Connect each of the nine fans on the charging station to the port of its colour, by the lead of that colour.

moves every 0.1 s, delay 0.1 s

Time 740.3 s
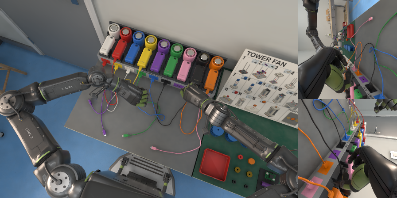C572 R551706327525568568405505531016t517525606i517568608m506543573r490540565l479539558e609644234 L491699319555575537438507578009t517470606i518436608m507456574r490459566l479461559e381660293

R508491477481512511500t500501500e500480488 L465512497485476508500
R510494480481513512500e503493489 L465513497485476507500
R511495481481512512500 L465513497485476506500
R510495482482511511500 L465512497485475506500
R507496485486509509500 L465512497485475506500i500500499
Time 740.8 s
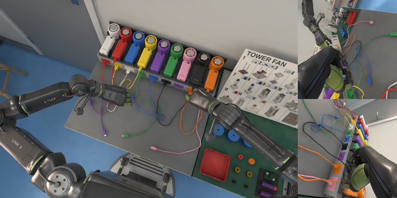C572 R556703315520592535414500551015t517526606i517568608m506544574r490540566l478539559e610638228 L470707318526591532409513538008t517469607i518436608m507456574r490459566l479461559e370661278

R505497489490507507500 L465514498485476506500
R503498494 L465514498485476506500
R501499498498501501500 L464515498486475506500
L464520496486475505500
R500500499 L464525495487475504500
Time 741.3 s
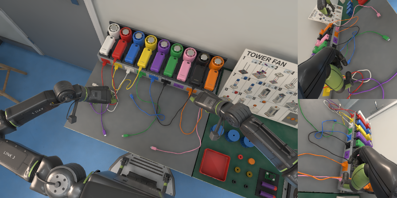C572 R557703310515597521418500558015t517526606i517568608m506544574r490540566l478539559e611639226 L450715316505599512401506489008t517469607i518436607m507456574r490459566l479461559e363663264

L466532493490475502500e492505472
L471536491493477500500e493505471
L478530491496483499500
L486520494498489500500
L493511497
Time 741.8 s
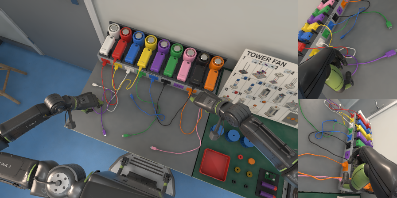C572 R557703310515597521418500558015t517526606i517568608m506544574r490540566l478539559e611640226 L434732312502600498413501450008t517469607i518436607m507456574r490459566l479461559e359664252

L499503499500499500500
L501499499500500500500
hold
hold
hold
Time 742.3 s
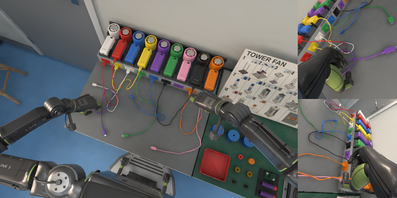C572 R557703310515597521418500558015t517526606i517568608m506544574r490540566l478539559e611640226 L433734311502600497415500448008t517469607i518436607m507456574r490459566l479461559e359664251

R501499499 L501499500
R502500499
L501499500
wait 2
L503502496
L506506493t500497499i500503499m500500499r500500499
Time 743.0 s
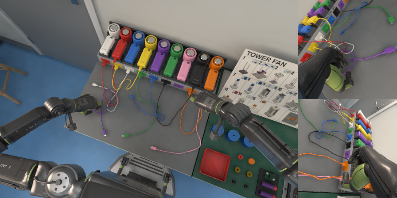C572 R558703310515597521418500558015t517526606i517568608m506544574r490540566l478539559e611640226 L433734312502600497415500448008t517469607i518436607m507456574r490459566l479461559e359664252

L505508495t500500499i500500501m499500500r500501500
L502508498t500497499i500503499r500500499l500500499
Lt500500501i500500501m500500501r500500501l499500500
Lt500500501
Li500499500l500500501
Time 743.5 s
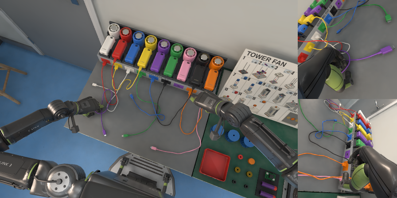C572 R558703310515597521418500558015t517526606i517568608m506544574r490540566l478539559e611640226 L435738310502600497415500448005t517468606i518438608m506456574r490460566l479461559e359664253

Lt500496500i500505500
hold
Lt500496500
Li501506500
hold
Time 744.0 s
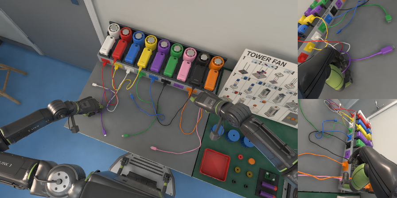C572 R558703310515597521418500558015t517526606i517568608m506544574r490540566l478539559e611640226 L435738310502600497415500448000t517464607i518443608m506456574r490460566l479461560e360664253

Lt500504500i501506500
Li500506499
Li500505498
Lt500498499i500502498
Lt501494497i501504497m500500498r500500498l500500498
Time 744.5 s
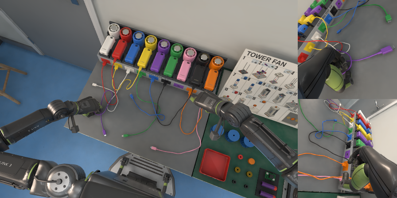C572 R558703310515597521418500558015t517526606i517568608m506544574r490540566l478539559e611640226 L435738310502600497415500448000t518467606i519450608m506456574r490460566l479461560e359664253

Lt501491496i502506496m500500497r500500497
Lt501491496i502508495m500500497l501500497
L500497499t501491496m500500497r500500497
L500492499m500500497r500500497l501499497
L501486500t501492497i501507496m500500497r500500497
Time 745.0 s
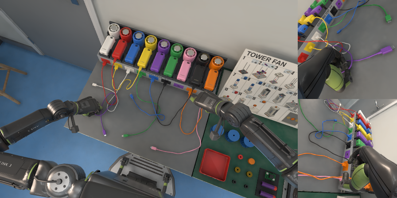C572 R558703310515597521418500558015t517526606i517568608m506544574r490540566l478539559e611640226 L435737310502600497415500448000t518463605i520452606m507456570r490460562l479461556e359664252

L503481500m500500497r500500497l500500498
L504479501t501492497m500500497r500500497l500500498
L503480501i502507495m500500497l500500498
L502485500t501492496m500500497r500499497l500499498
Lm500500497
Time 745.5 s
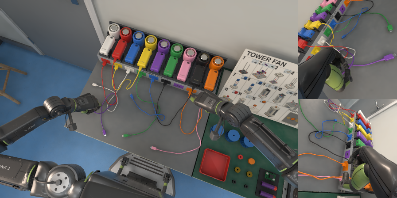C572 R558703310515597521418500558015t517526606i517568608m506544574r490540566l478539559e611640226 L436727310502600497415500448000t518462605i520452606m507456565r491460558l479460553e359664251

L501498499m500499498l500499499
Lr499499499l500499499
hold
L501498500r499499499
L504490500501504500500r500498499
L509480501502509501500
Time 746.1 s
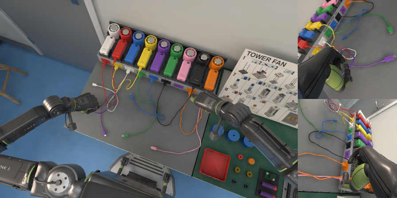C572 R558703310515597521418500558015t517526606i517568608m506544574r490540566l478539559e611640226 L436725311502600498414500450000t518462605i520452606m507455563r490458556l478458551e359664251

L518472502505516502500
L527468501507522502500
L535473499509525501500
L541482498510525500500
L545489497511526500500
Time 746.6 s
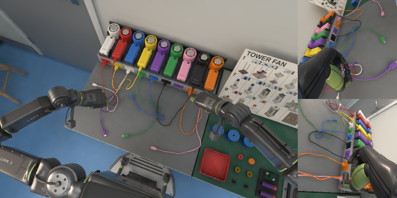C572 R558703310515597521418500558015t517526606i517568608m506544574r490540566l478539559e611640226 L452712312501599511401502488000t518462605i520452606m507455563r490457556l478458551e363663266

L547493497511526499500e521493542
Re499498501 L547496497511525498500e524490541
R500499499 L548497497512525498500
L549499497514524496500
L550501497515523494500
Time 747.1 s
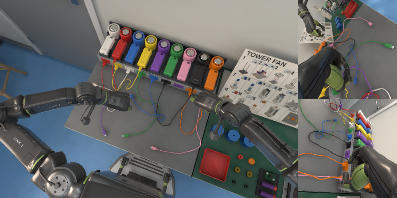C572 R558703310515597521418500558015t517526606i517568608m506544574r490540566l478539559e611639226 L479710311515594531407503536000t517462605i520452606m507455563r490457556l478458551e378659289

L551503497515523492500
L552504499515521490500
L550506499515519489500
L546507500515518488500e532509521
L537505500512514490500e526509515
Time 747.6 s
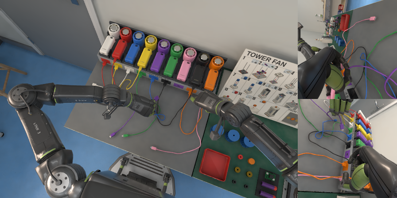C572 R558703310515597521418500558015t517526606i517568608m506544574r490540566l478539559e611639226 L508713311545578544429502570000t517462605i520452606m507455563r490457556l478458551e397662305

L526503500509510493500
L514502500505505496500
hold
hold
hold
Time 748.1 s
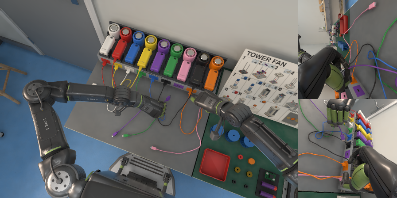C572 R558703310515597521418500558015t517526606i517568608m506544574r490540566l478539559e611639226 L516714312554571545436500577000t517462605i520452606m507455563r490457556l478458551e402665308

hold
hold
L499499499
hold
L499499499
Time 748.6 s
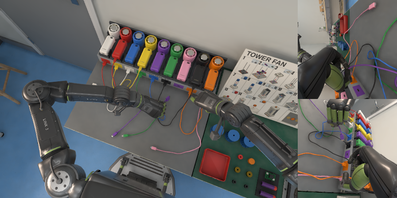C572 R558703310515597521418500558015t517526606i517568608m506544574r490540566l478539559e611639226 L516714312554571545436500577000t517462605i520452606m507455563r490457556l478458551e402665308

L499499499
hold
hold
hold
hold
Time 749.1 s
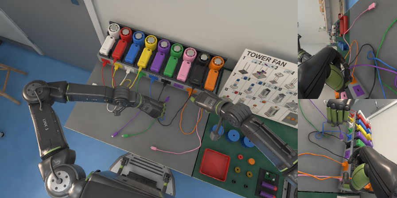C572 R558703310515597521418500558015t517526606i517568608m506544574r490540566l478539559e611639226 L515714312554571545436500577000t517462605i520452606m507455563r490457556l478458551e402665308

hold
hold
hold
hold
hold
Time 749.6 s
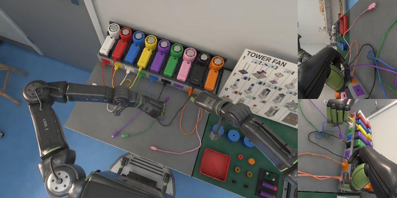C572 R558703310515597521418500558015t517526606i517568608m506544574r490540566l478539559e611639226 L515714312554571545436500577000t517462605i520452606m507455563r490457556l478458551e402665308

hold
hold
hold
hold
hold
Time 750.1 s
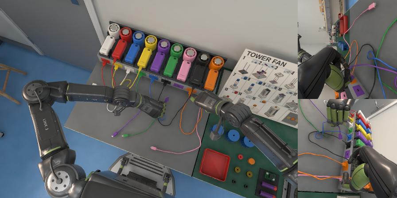C572 R558703310515597521418500558015t517526606i517568608m506544574r490540566l478539559e611639226 L515714312554571545436500577000t517462605i520452606m507455563r490457556l478458551e402665308

hold
hold
hold
R494501501504505503500 L499499499498500494500
R488503503507509507500 L499499499496500488500
